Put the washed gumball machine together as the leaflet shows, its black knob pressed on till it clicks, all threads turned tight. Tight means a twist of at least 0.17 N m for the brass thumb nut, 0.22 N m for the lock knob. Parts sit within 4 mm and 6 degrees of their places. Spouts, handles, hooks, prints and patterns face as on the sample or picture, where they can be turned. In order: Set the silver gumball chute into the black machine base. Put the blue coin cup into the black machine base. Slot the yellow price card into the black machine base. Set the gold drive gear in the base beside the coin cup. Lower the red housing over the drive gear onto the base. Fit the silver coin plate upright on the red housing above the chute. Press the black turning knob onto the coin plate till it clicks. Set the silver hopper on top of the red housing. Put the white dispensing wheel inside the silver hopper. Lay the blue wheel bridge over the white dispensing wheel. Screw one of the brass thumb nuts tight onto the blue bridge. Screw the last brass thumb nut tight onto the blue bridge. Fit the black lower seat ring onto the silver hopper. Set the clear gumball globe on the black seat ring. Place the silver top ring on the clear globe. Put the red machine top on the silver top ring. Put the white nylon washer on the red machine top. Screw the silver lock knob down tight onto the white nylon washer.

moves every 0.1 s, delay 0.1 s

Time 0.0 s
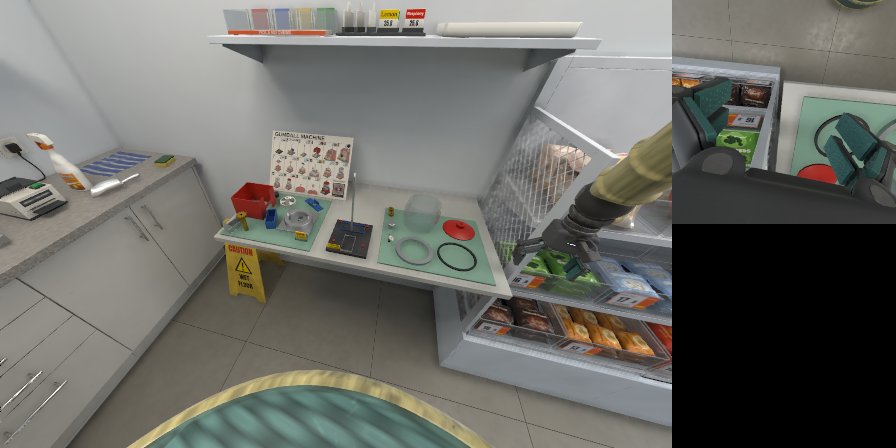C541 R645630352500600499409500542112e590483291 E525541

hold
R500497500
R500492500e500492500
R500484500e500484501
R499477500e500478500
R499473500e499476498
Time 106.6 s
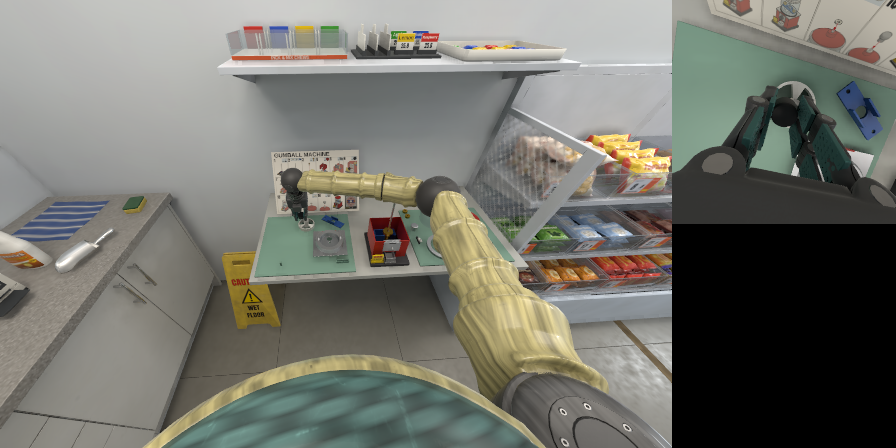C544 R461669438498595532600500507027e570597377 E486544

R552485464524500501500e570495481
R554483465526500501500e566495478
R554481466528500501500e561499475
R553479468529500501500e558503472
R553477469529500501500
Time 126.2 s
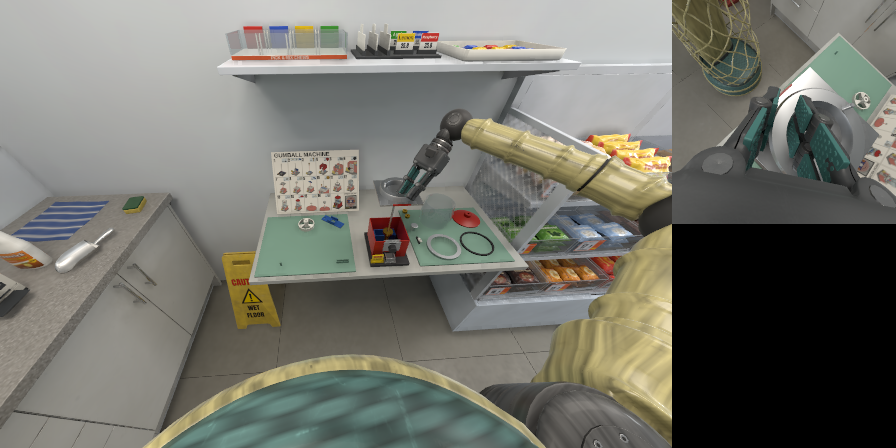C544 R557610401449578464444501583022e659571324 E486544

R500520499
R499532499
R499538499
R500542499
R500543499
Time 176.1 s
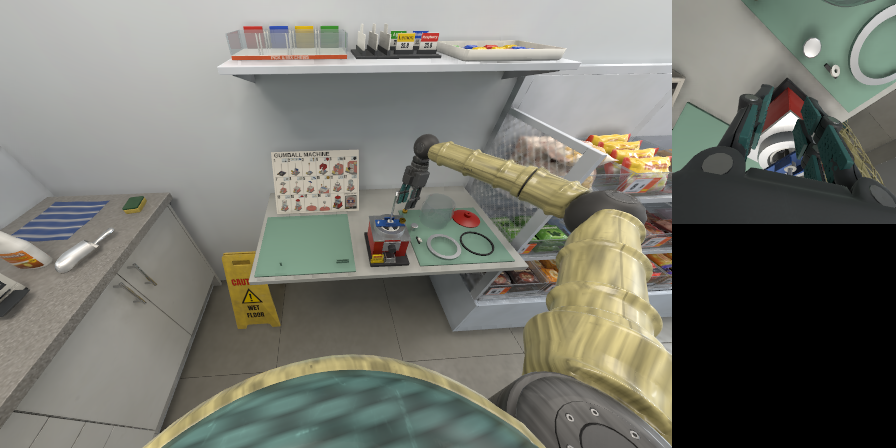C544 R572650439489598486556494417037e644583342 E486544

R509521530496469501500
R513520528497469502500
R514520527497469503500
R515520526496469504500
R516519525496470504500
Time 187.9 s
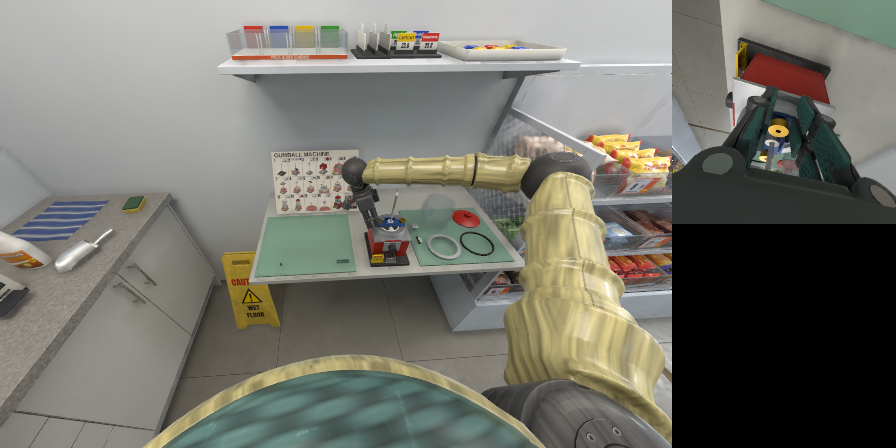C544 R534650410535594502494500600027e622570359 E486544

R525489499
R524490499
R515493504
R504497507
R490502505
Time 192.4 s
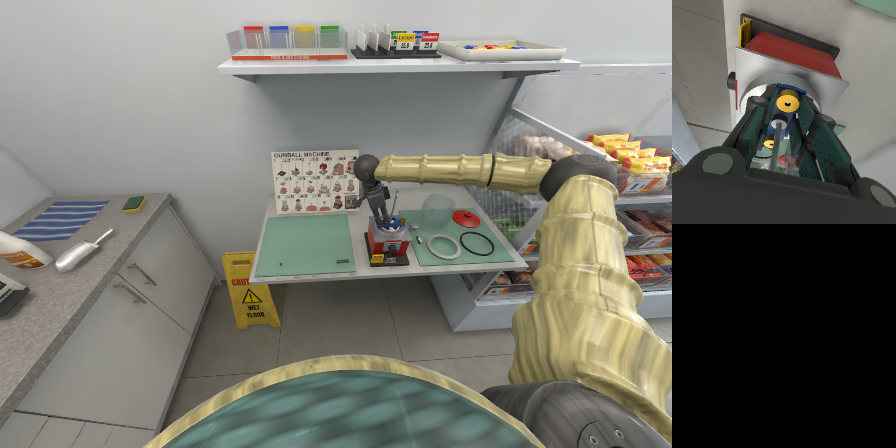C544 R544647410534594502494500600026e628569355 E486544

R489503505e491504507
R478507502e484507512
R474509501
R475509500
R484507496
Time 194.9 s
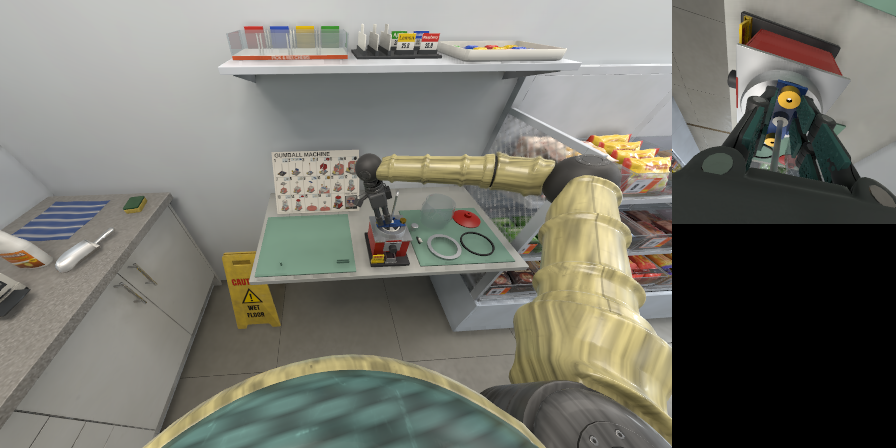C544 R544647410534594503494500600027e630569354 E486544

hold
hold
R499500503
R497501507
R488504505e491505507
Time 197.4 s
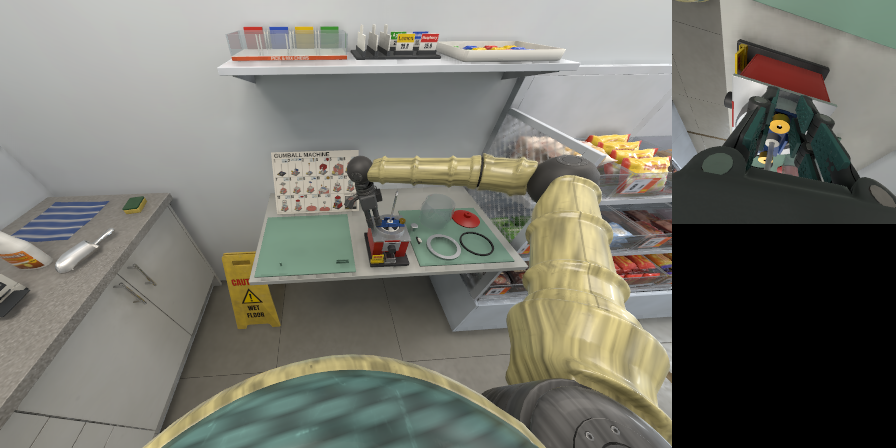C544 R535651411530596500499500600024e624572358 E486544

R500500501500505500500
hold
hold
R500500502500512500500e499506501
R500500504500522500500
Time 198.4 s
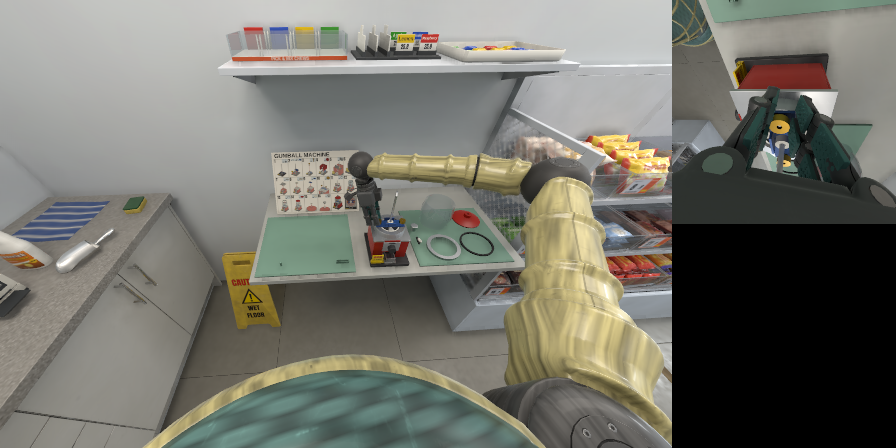C544 R535651413528596491529501596023e623574359 E486544

R501500503500524500500
R501500503500518500500
R500500501501507500500
hold
hold
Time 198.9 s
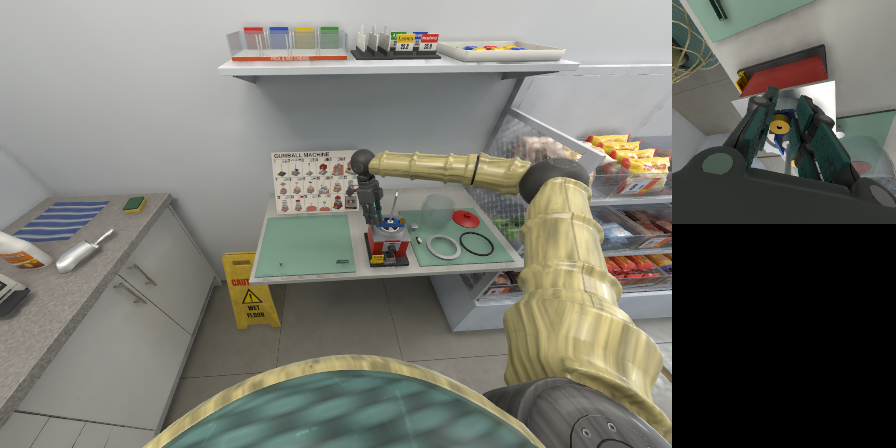C544 R536651414525596485550500587024e622574359 E486544

R500500499500501499510
R500500499500500500508
R499500499500500500500
hold
R499497500
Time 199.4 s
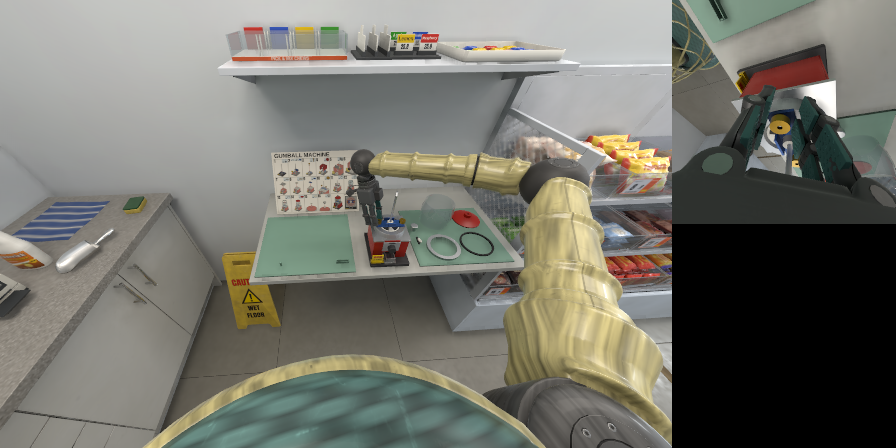C544 R536651414525596485550500586032e622574359 E486544

R500489500
R500479500501500500487
R502468502
R505462507501501501500e506488495
R514472516503501504500e511494492
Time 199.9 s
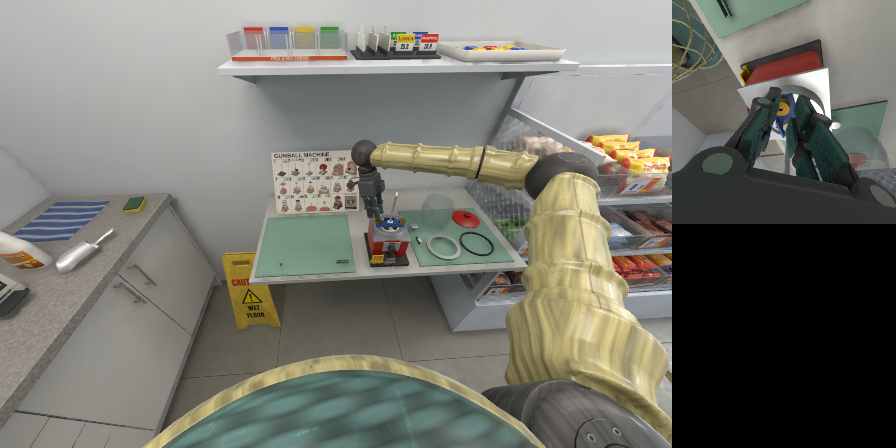C544 R536641415525596486550500586019e623570359 E486544

R524487526505502506500e517499488
R538497534507503508500e524504483
R547500537509503510500e532507476
R554504532511504512500e540511468
R558509523512504513500
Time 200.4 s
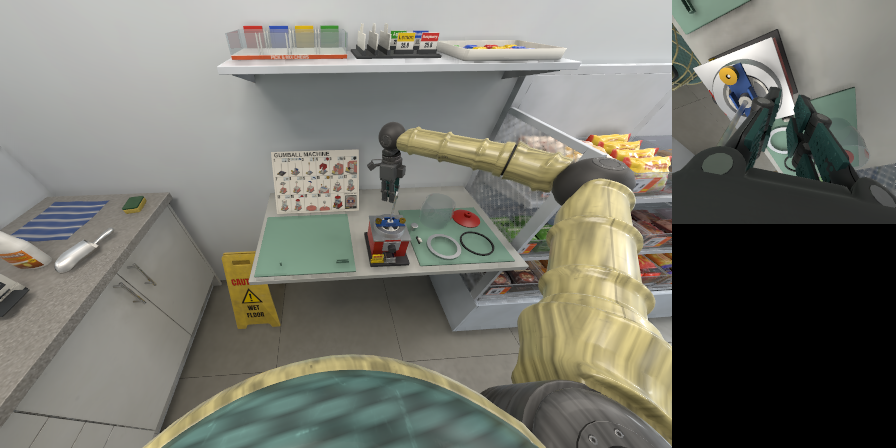C544 R554635430510599496555497584019e634569351 E486544

R561514512511504513500
R561518501511503513500
R560521491510503513500
R559523484509503512500
R556524479508502511500
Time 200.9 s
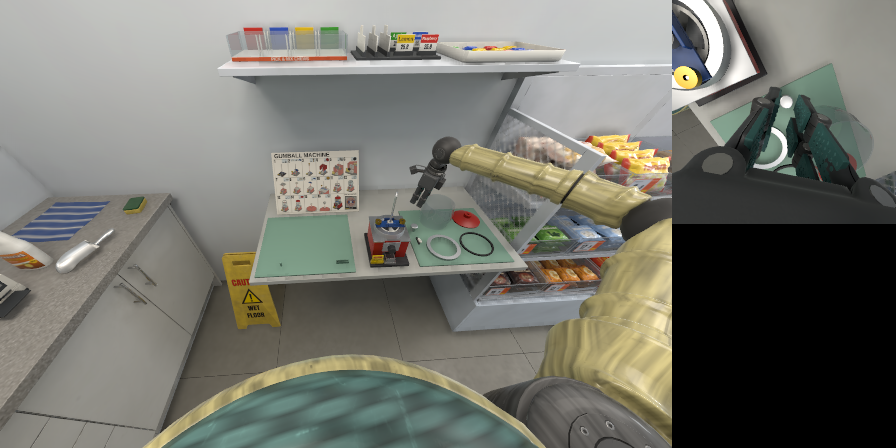C544 R586645433487598514561496579019e657576327 E486544

R554525476508502510500
R553525474507502509500
R552525472507502509500
R551525471506501509500
R550526470506501509500
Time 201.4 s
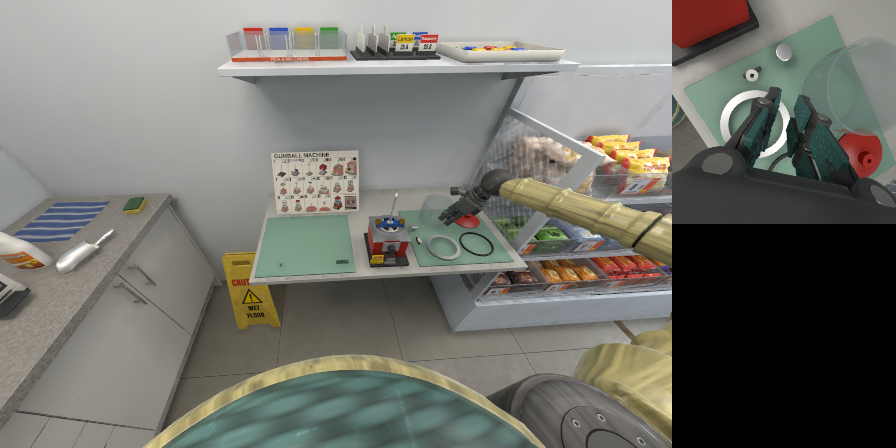C544 R615659420470591528564497576019e673580296 E486544

R548525470506501508500
R546524471505501507500
R536520476504501506500
R523516483503501504500
R509512490
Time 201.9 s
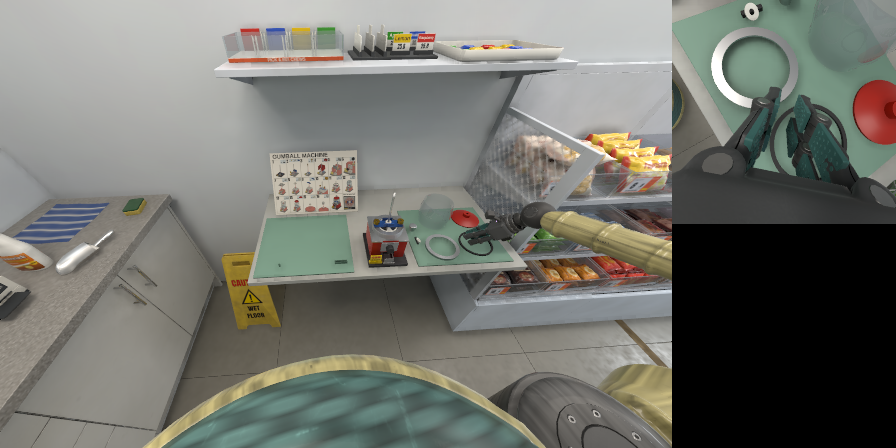C544 R636672406459583537566500575019e677580273 E486544

R500508495
R495503498
hold
hold
hold
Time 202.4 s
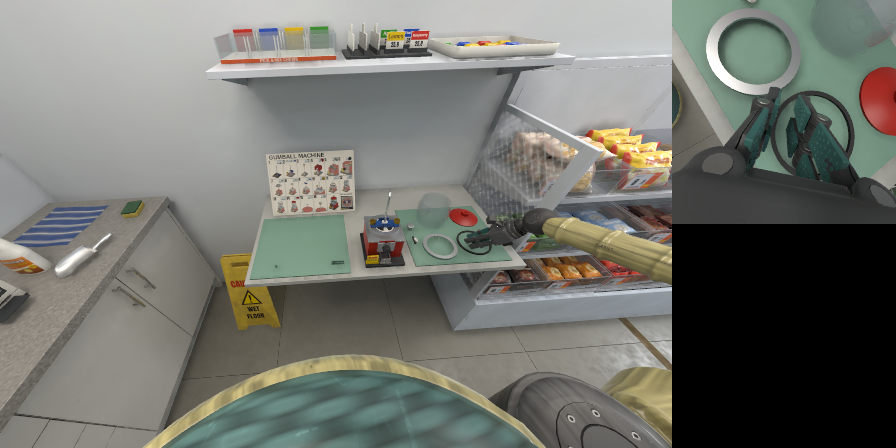C544 R633676403458583537566500575019e671580269 E486544

hold
hold
R494499498
R493499498
R493500498
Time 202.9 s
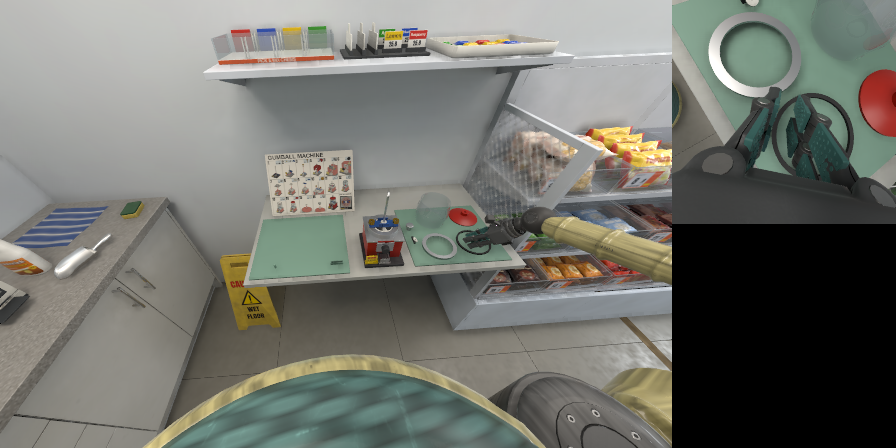C544 R631675402459583538566499575019e670580268 E486544

R493501499
R495501499
hold
hold
hold
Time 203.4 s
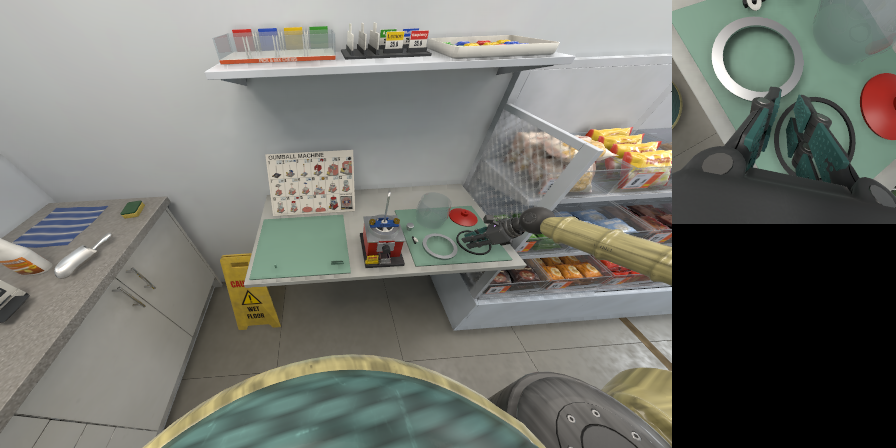C544 R630675402459583538566499575019e671580268 E486544

R498508500
R498515500
R498519500
R498518499
R499514499
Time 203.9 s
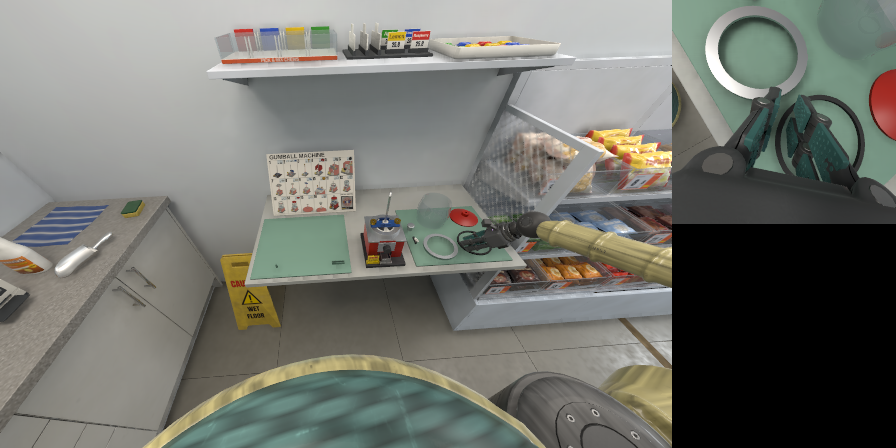C544 R631681403458583537566499575019e672581271 E486544

R499509499
R498505499
R498502499
hold
hold
R498500499500500500481
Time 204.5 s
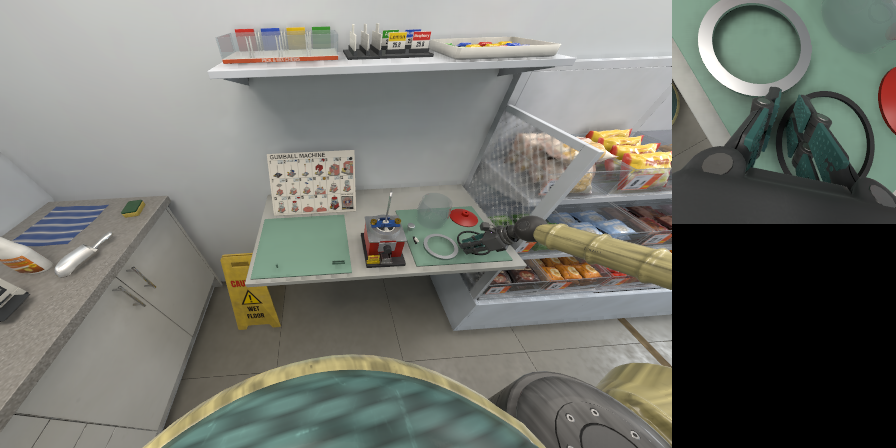C544 R632684403458583537566499575019e672581273 E486544

hold
hold
hold
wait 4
R499501499
R501502499
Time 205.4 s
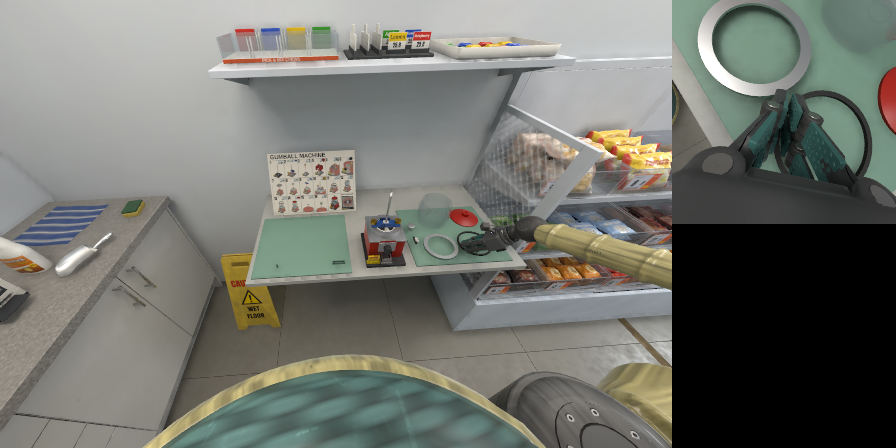C544 R633684403458583538566499575005e673581273 E486544

hold
R500502499
hold
hold
R499492499
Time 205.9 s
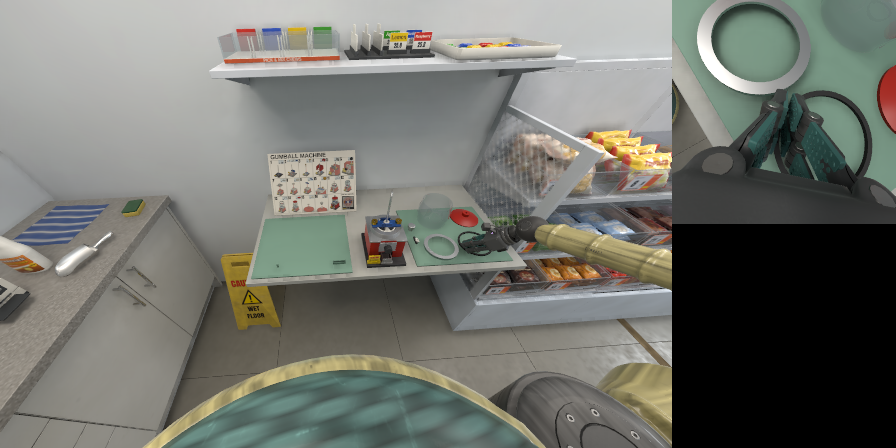C544 R634684403458583538566499575005e674581273 E486544

R498479499
R496461499500499500500
R490450498
R477449497500497500500
R463454496500495499500
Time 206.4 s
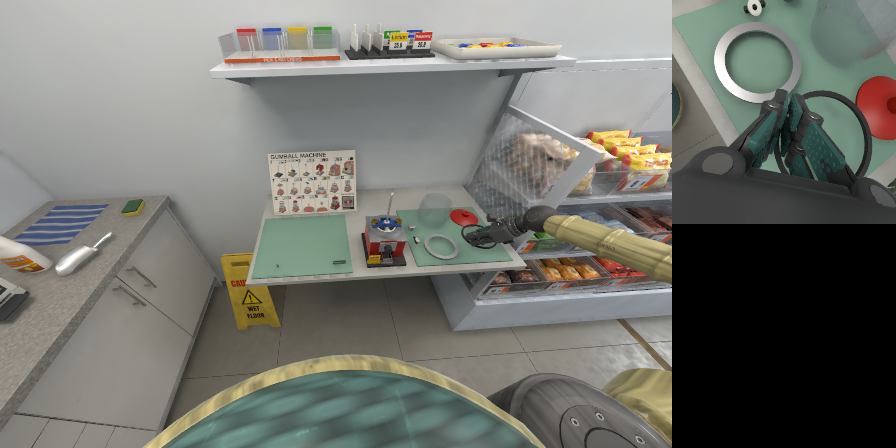C544 R633670403458583538566499575005e675581268 E486544

R453458495499493499500
R447460493499492499500
R444459493500492499500
R444458494500492500500
R446457494499491500500
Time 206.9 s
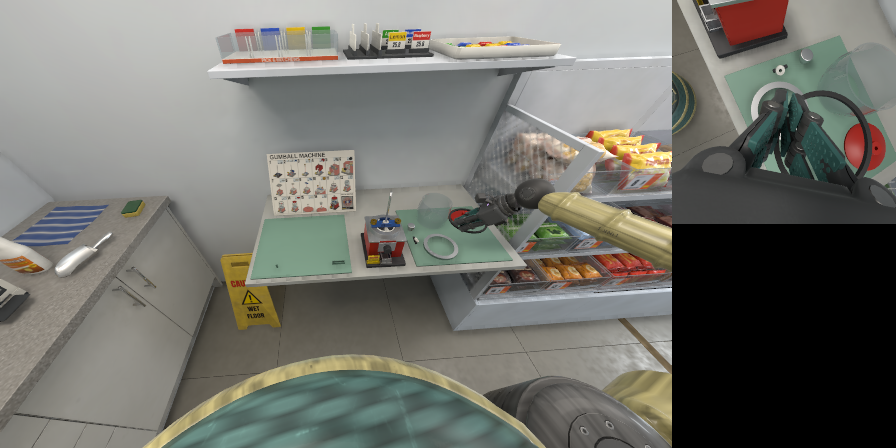C544 R609646400456584533557497582005e673581268 E486544

R448457495498491501500
R449456496497491501500
R451456497497491501500
R450458497498491502500
R448462497499491502500
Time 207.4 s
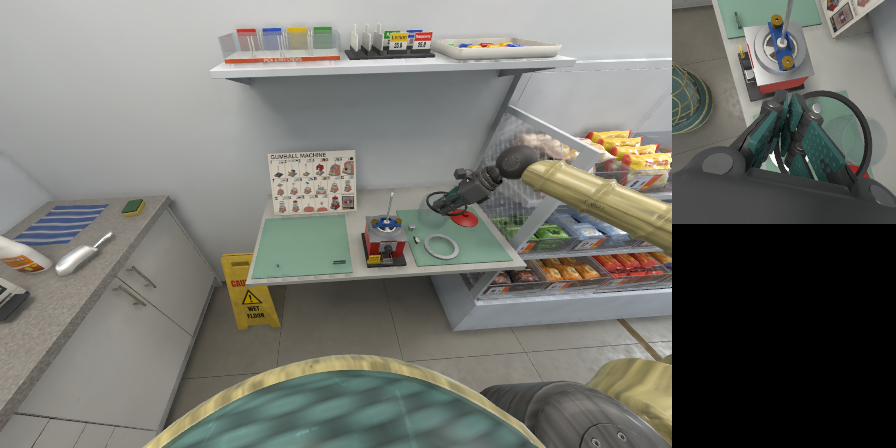C544 R584622397452584523543500590005e672579281 E486544

R445468497500491502500e491496530
R444473497500490501500
R445479497501491501500e487498535
R449484498501492501500e486499533
R461494498501493501500
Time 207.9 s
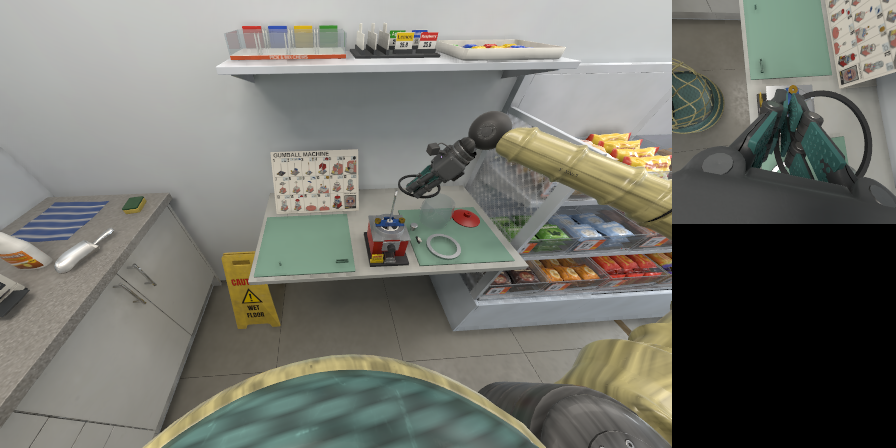C544 R558603397447584514527501596005e671574302 E486544

R475502499502495502500
R485520499
R492535499501499500500
R496545499
R498550499500500500500
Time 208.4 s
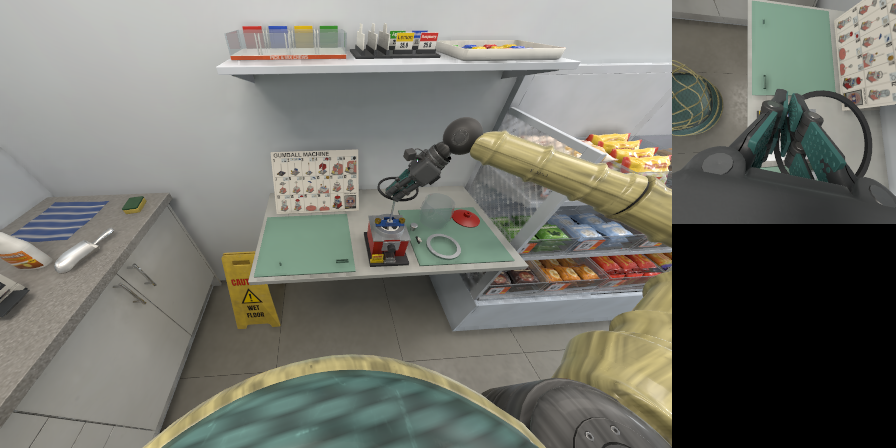C544 R545610396445583512520499598005e667575311 E486544

R500551499
R501549500
R500543500
R499535499
R499524498
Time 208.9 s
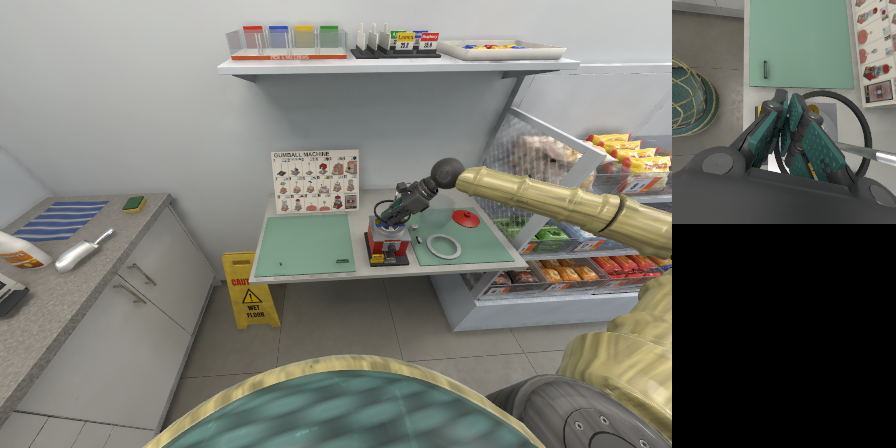C544 R545636396445583511520499598005e667579310 E486544

R499513499
R500506500
hold
hold
R499499499
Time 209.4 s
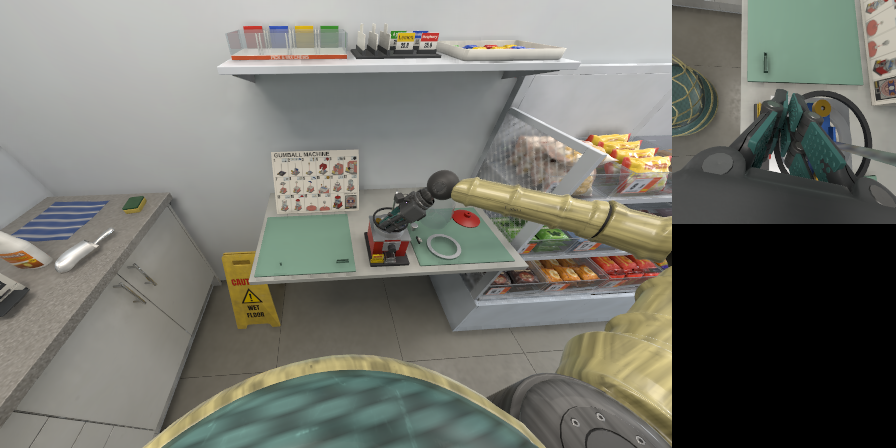C544 R545643396445583512520499598005e667580311 E486544

hold
hold
R500499500
R501498500
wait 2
R499500500
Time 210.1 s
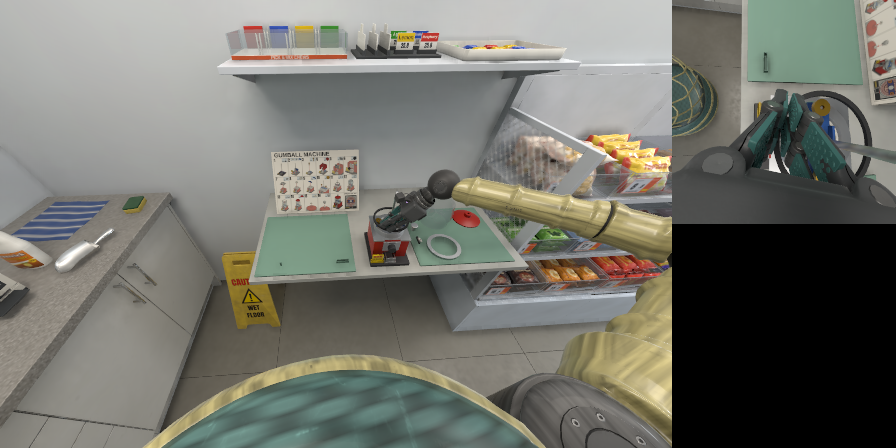C544 R546643396445583512520499598005e667580310 E486544

hold
R499502500
R500506500499500500500e499505501
R500510501498500501500
R500511501497500501500
R500508502497500501500
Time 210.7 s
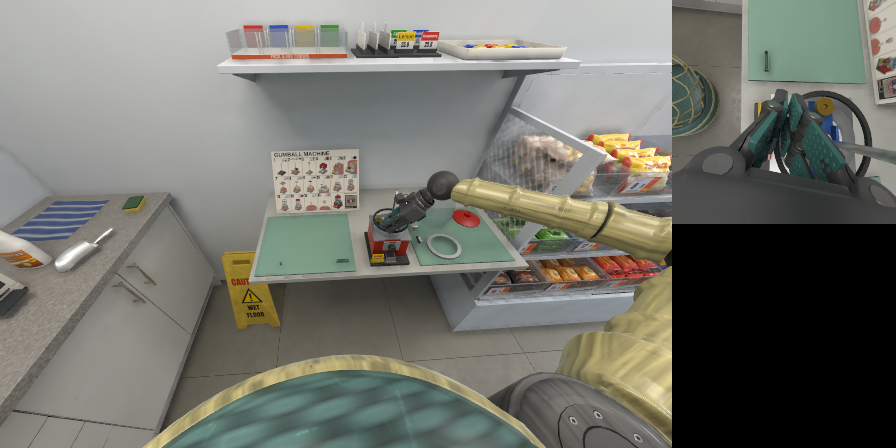C544 R546645396445583510520501598005e667581311 E486544

R499504501496500501500
R499501501495500501500
R499500501495500500500
R500501501496500500500
R500501501496500501500
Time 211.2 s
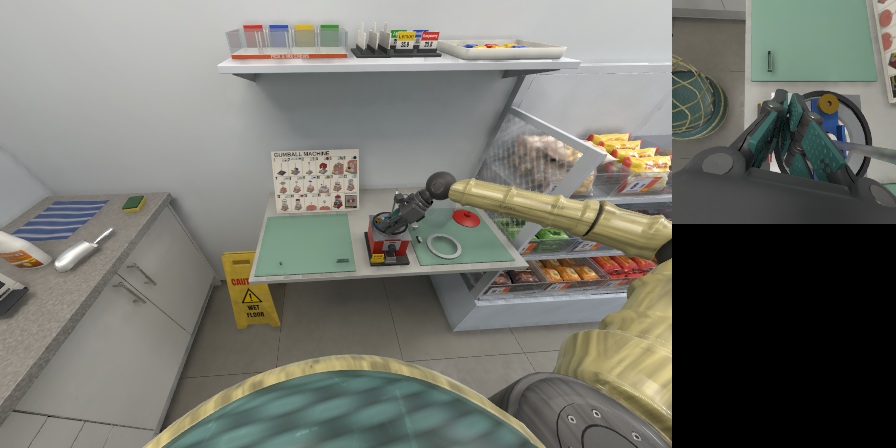C544 R546647397443582504520509598005e666581313 E486544

R500500500497500501500
hold
hold
R499500500500500500511
hold
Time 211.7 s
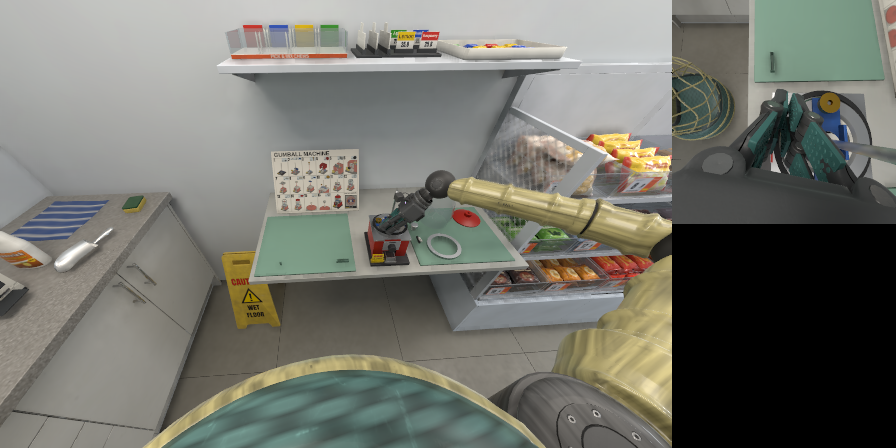C544 R546647397442582500520513597005e665581314 E486544

hold
hold
R499495499
R499487499
R504484499499502499500
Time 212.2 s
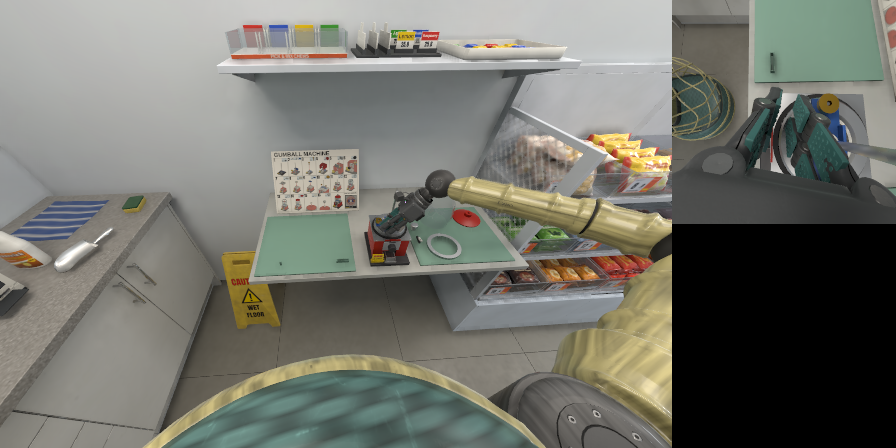C544 R546646397442582500519513597017e665581314 E486544

R511486499497504498500
R523491501494508495500
R537494503491514492500
R548496508488519489511
R555495515487523487500
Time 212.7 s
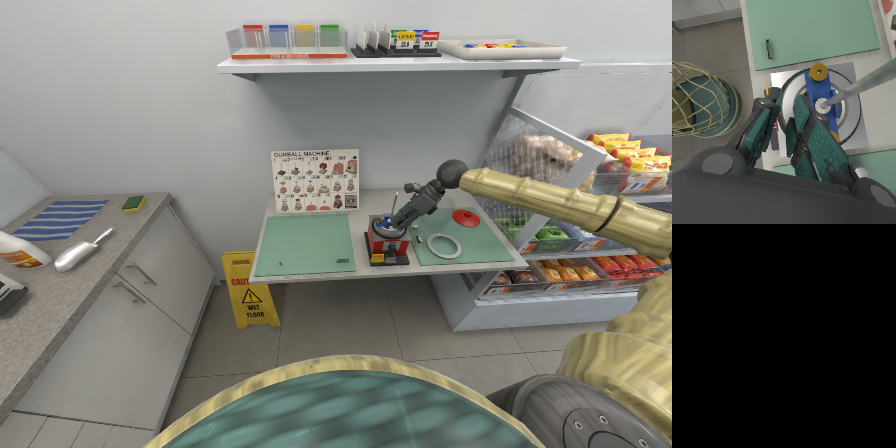C544 R558641398450587500536521591018e668579310 E486544

R553496526487524487500
R548497537489523487500
R542500544491521487500
R537504549493519487500
R534507551495518488500
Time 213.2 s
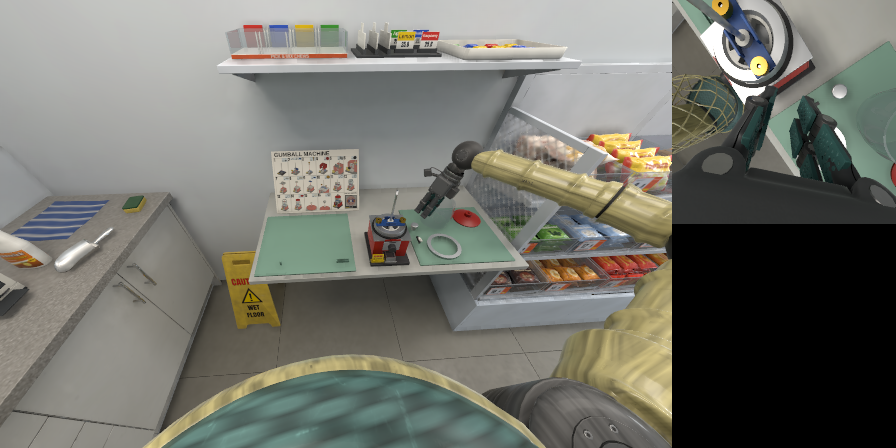C544 R585640416470595498574524563028e666576313 E486544

R531509552496517489500e478504536
R529510551497515490500e476507536
R526511549497514490500
R521510540499512492500
R513510528500508494500
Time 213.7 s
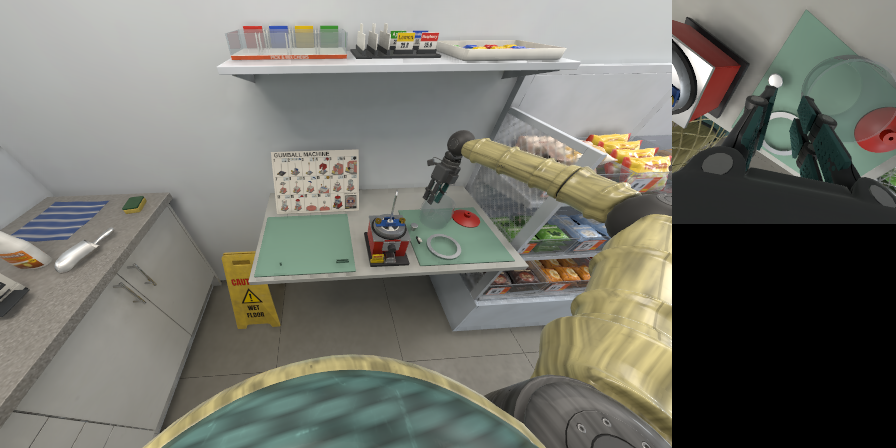C544 R600646442487599496592514537028e654578331 E486544

R507509516500504496500
R502508508
R500506503501501499500
R500503500
hold
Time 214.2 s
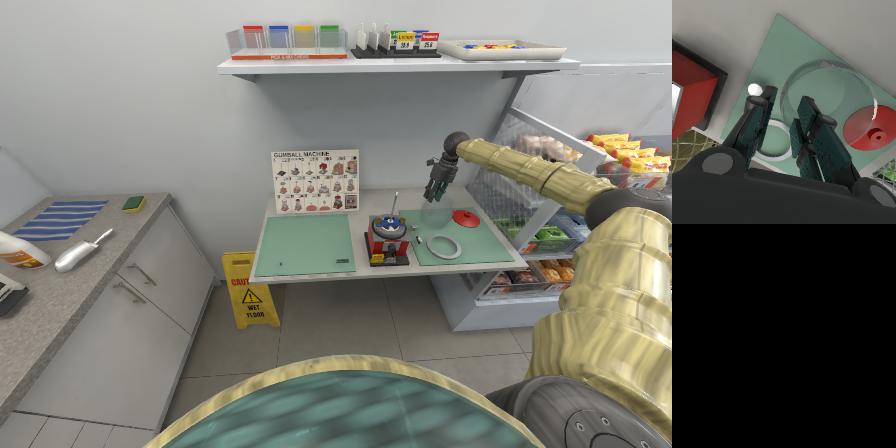C544 R604650449491599496594510532028e648578337 E486544

hold
hold
R498510499
R497520499
R498525499
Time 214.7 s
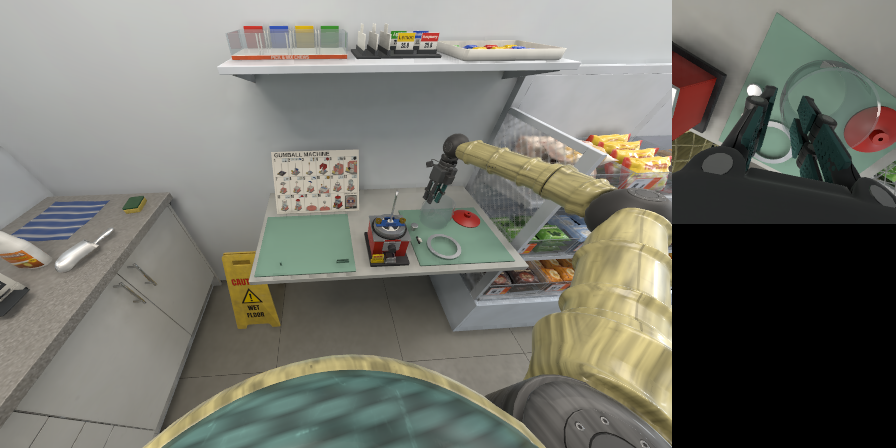C544 R603653449491600497594510532028e648579337 E486544

R498524500
R499518499
R499512499
R499505499
hold
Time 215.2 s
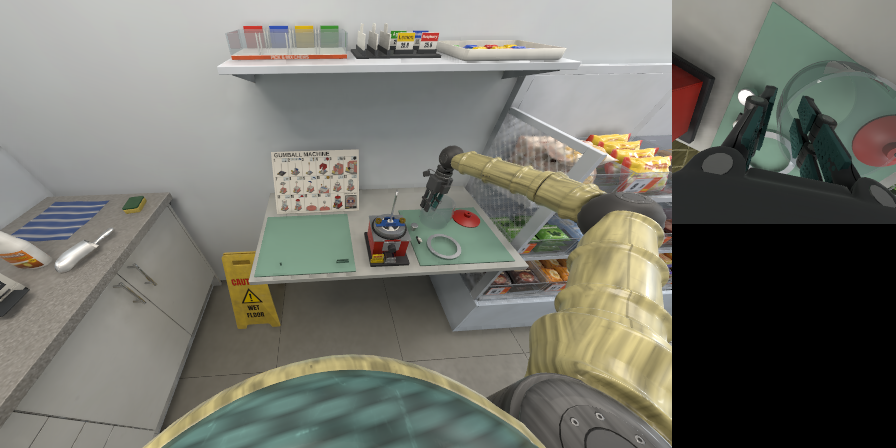C544 R603663448491600497594510532028e647582338 E486544

hold
R499499500500500500472
hold
hold
hold
hold
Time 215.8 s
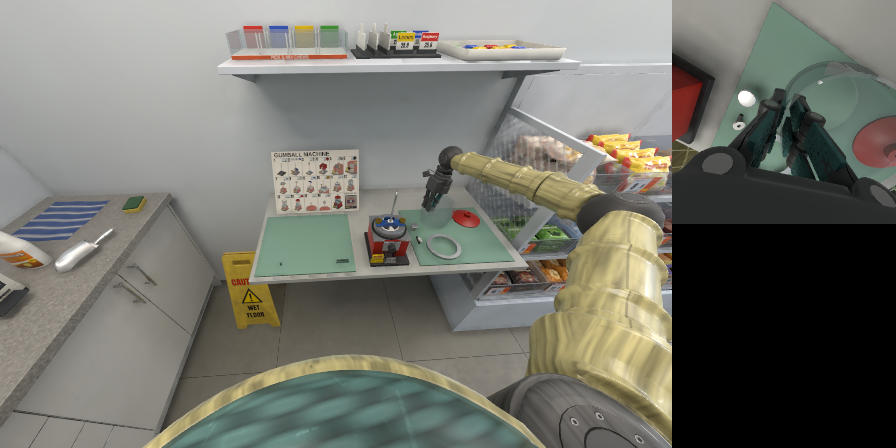C544 R603663449491599497594510532009e647582338 E486544

hold
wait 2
R499489499
R499477499
R497461497501501499500e505491495
R493450494500504499500e507488494
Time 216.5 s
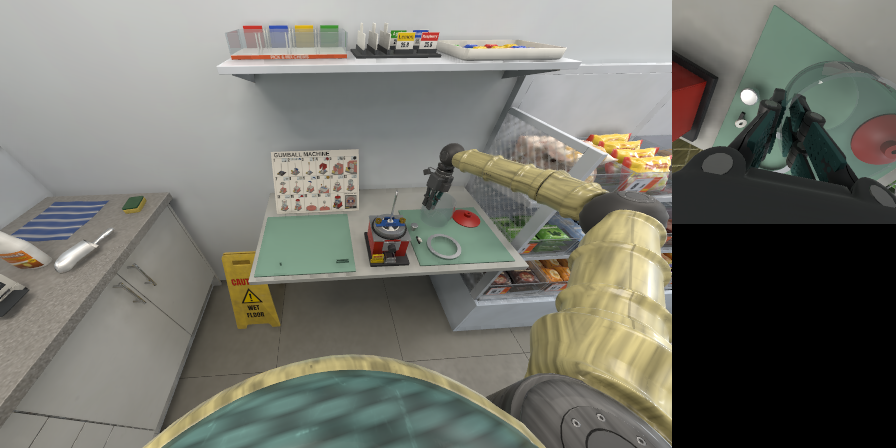C544 R603659448490599497594510532008e648580338 E486544

R485447489500511499500e507487492
R476452483500517499500
R469454477500522498500
R467452473499527499500
R467450472499529499500
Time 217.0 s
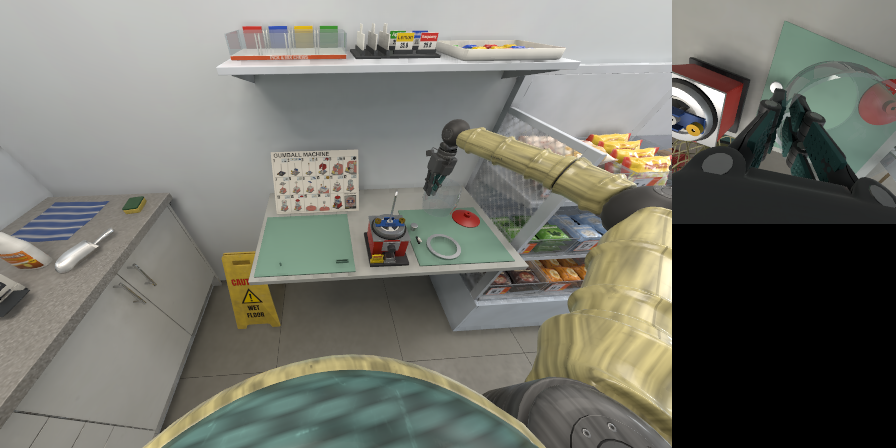C544 R593634442492600500599508508008e651574333 E486544

R470448473499530499500
R475446475500531499500
R479445477500532500500e502487496
R475446482500532500500e497488502
R467449488500532500500
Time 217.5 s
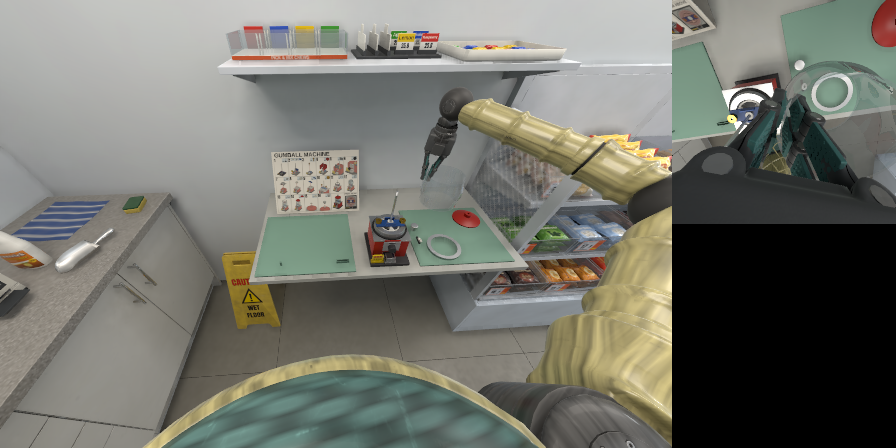C544 R580607428494600504588507454008e654566329 E486544

R457453494500531500500
R450457498501530501500
R450462501501527501500
R455470502501523501500
R466488502501517501500
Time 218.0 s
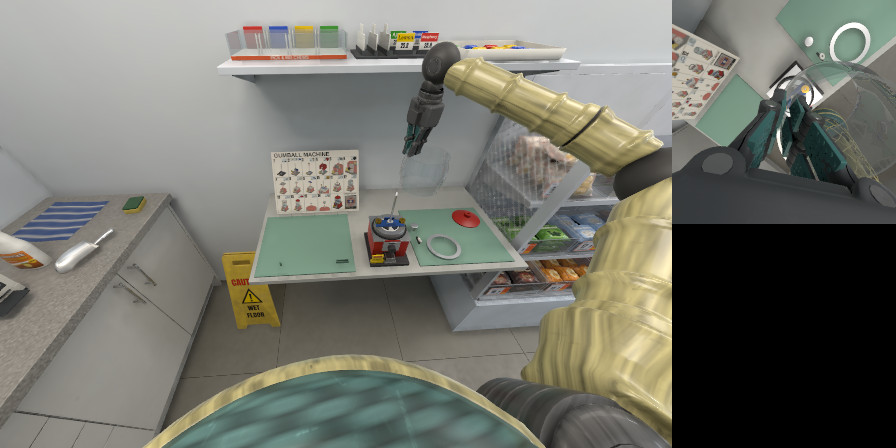C544 R558583425496600508550509414008e645556339 E486544

R478507502500511501500e488502512
R489528501500506500500
R495544501
R497549500
R499549499
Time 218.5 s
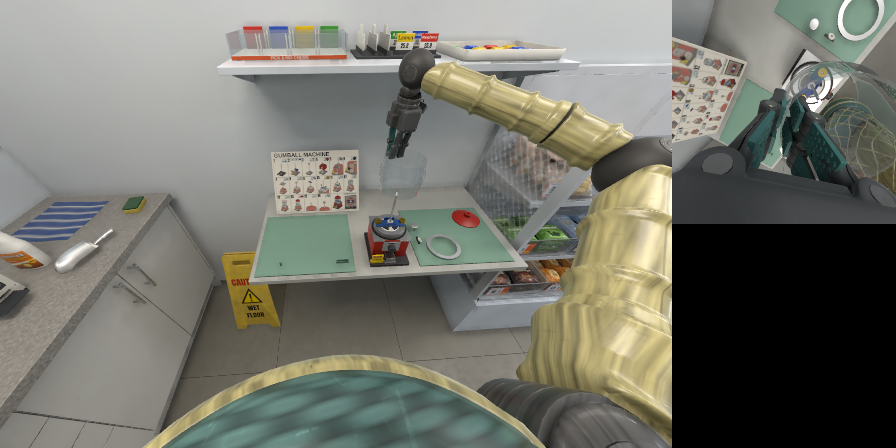C544 R547591426497599510532511406008e640557344 E486544

R500548499
R500547499e503519500
R499541499
R499533499
R500521499
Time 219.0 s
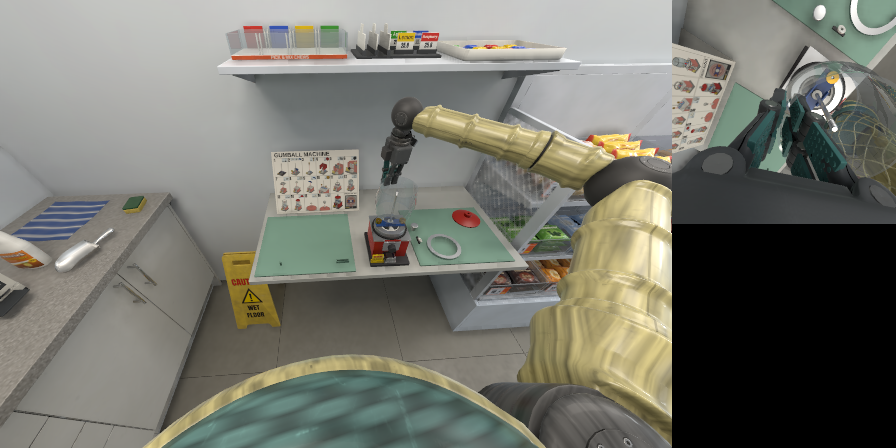C544 R547616426497599510532511406008e642565343 E486544

R500512498
R499504499
hold
hold
hold
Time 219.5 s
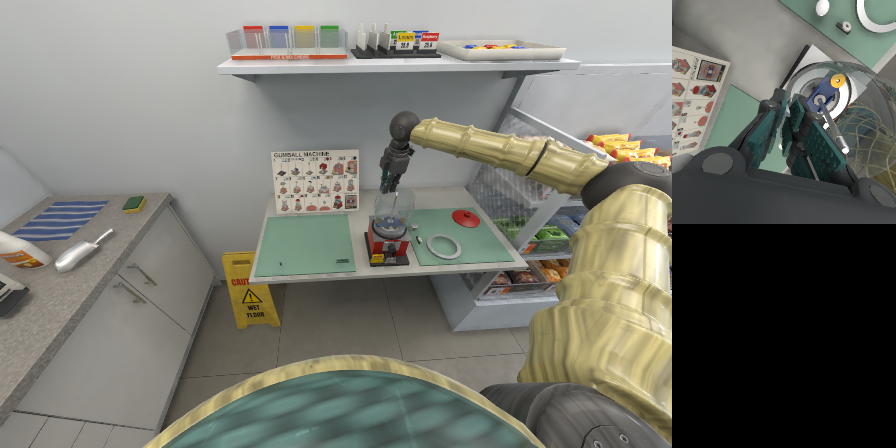C544 R547623426497599510532511406008e642567343 E486544

R500498499499500500500
hold
R499503500
R498510500
R498514499
R499515499
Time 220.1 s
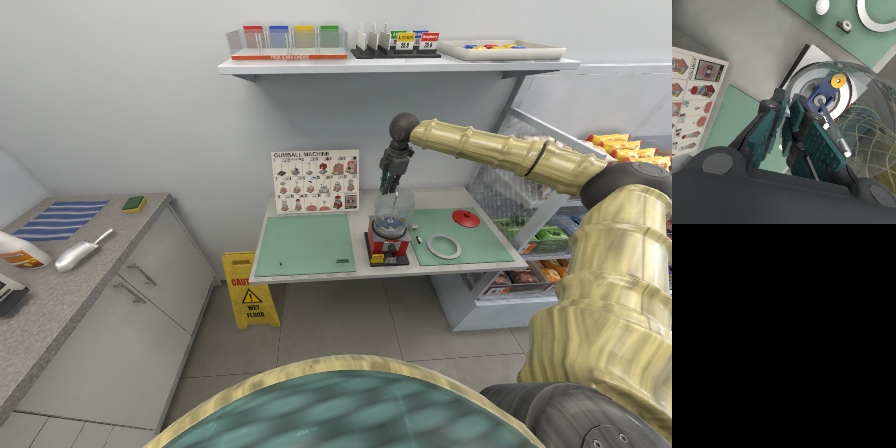C544 R547625426497599510532510406008e642568343 E486544

R500513499
R500510499500500500500
R499507499
R499506499
R499504499
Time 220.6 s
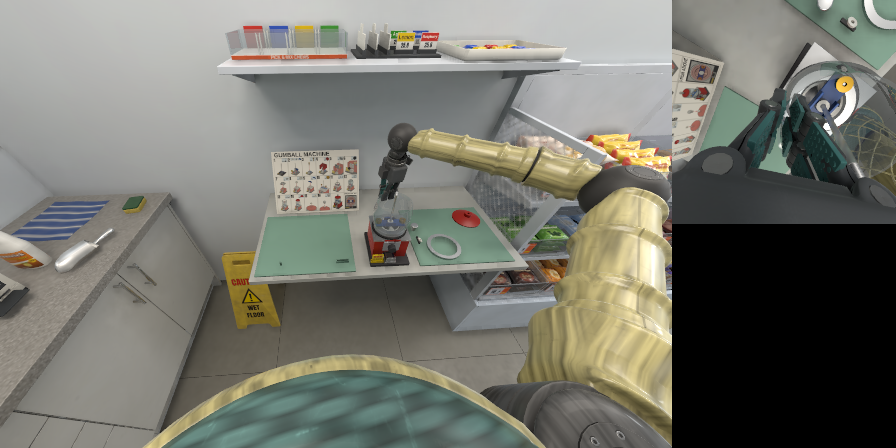C544 R547632426497599510532511406008e642570343 E486544

R499502499
hold
hold
R499501500500500500516
hold
hold
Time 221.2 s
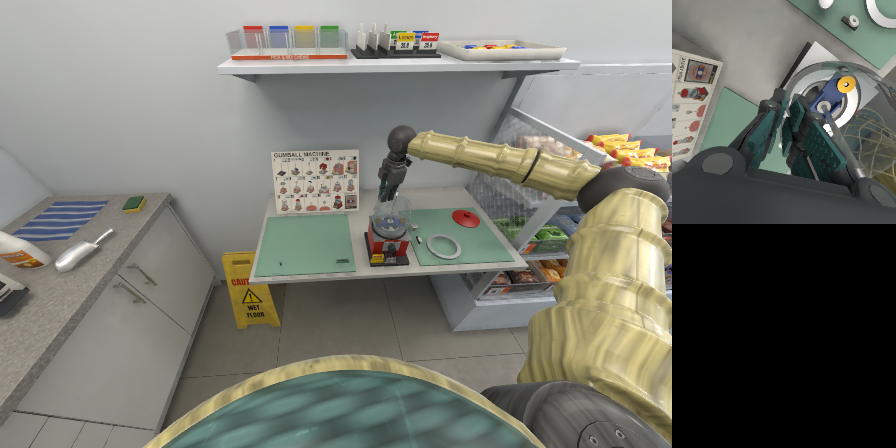C544 R547633426496599510532511406009e642570343 E486544

hold
R500494499
R500486499
R500478499500500500509e501497499
R501474499
